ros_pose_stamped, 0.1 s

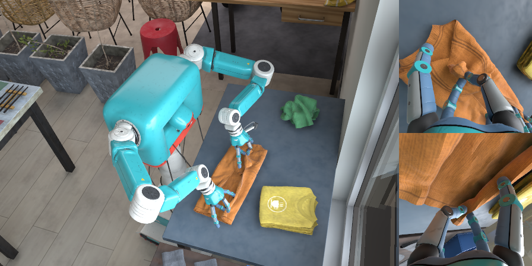R 426 -215 41, 49 2 -87, 87 2 49, 0, tips 0 -5 122, 75 0 122, 0 7 125, -75 0 122. L 388 71 58, 33 -1 -94, 94 9 33, 0, tips 0 6 124, 76 0 122, 0 -7 123, -83 0 119. Base. Camera 841 -870 1369, -40 54 -74, 87 48 -12
right_pose: {position: {x: 0.4263, y: -0.2149, z: 0.0411}, orientation: {x: 0.676, y: 0.692, z: 0.184, w: 0.176}}
right_gripper: {position: 0.0000}
right_thumb: {thumb_x: 0.0000, thumb_y: -0.0051, thumb_z: 0.1222}
right_index: {index_x: 0.0751, index_y: 0.0000, index_z: 0.1221}
right_middle: {middle_x: 0.0000, middle_y: 0.0068, middle_z: 0.1253}
right_ring: {ring_x: -0.0752, ring_y: 0.0000, ring_z: 0.1220}
left_pose: {position: {x: 0.3880, y: 0.0707, z: 0.0577}, orientation: {x: 0.664, y: 0.728, z: 0.109, w: 0.128}}
left_gripper: {position: 0.0000}
left_thumb: {thumb_x: 0.0000, thumb_y: 0.0059, thumb_z: 0.1239}
left_index: {index_x: 0.0756, index_y: 0.0000, index_z: 0.1217}
left_middle: {middle_x: 0.0000, middle_y: -0.0067, middle_z: 0.1231}
left_ring: {ring_x: -0.0828, ring_y: 0.0000, ring_z: 0.1190}
base: {forward: 0.0000, left: 0.0000, turn_left: 0.000}

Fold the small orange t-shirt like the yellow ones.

right_pose: {position: {x: 0.4256, y: -0.2148, z: 0.0392}, orientation: {x: 0.675, y: 0.691, z: 0.185, w: 0.181}}
right_thumb: {thumb_x: 0.0000, thumb_y: 0.0241, thumb_z: 0.0962}
right_index: {index_x: 0.0750, index_y: 0.0000, index_z: 0.1222}
right_middle: {middle_x: 0.0000, middle_y: -0.0362, middle_z: 0.0773}
right_ring: {ring_x: -0.0751, ring_y: 0.0000, ring_z: 0.1221}
left_pose: {position: {x: 0.3864, y: 0.0702, z: 0.0554}, orientation: {x: 0.662, y: 0.730, z: 0.111, w: 0.129}}
left_thumb: {thumb_x: 0.0000, thumb_y: -0.0267, thumb_z: 0.0951}
left_index: {index_x: 0.0753, index_y: 0.0000, index_z: 0.1219}
left_middle: {middle_x: 0.0000, middle_y: 0.0336, middle_z: 0.0805}
left_ring: {ring_x: -0.0848, ring_y: 0.0000, ring_z: 0.1173}
base: {forward: -0.0002, left: 0.0000, turn_left: 0.000}
